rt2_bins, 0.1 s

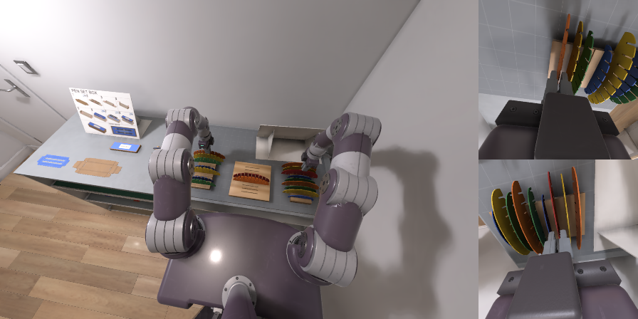R 501 -282 114, -1 0 -100, 100 0 -1, 10. L 552 280 92, 0 1 -100, -100 1 0, 8. Base. Camera 14 10 872, 54 8 -84, 15 -99 0

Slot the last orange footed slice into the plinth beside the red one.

0 128 128 128 128 128 128 228 128 128 128 128 128 128 254 128 128 128
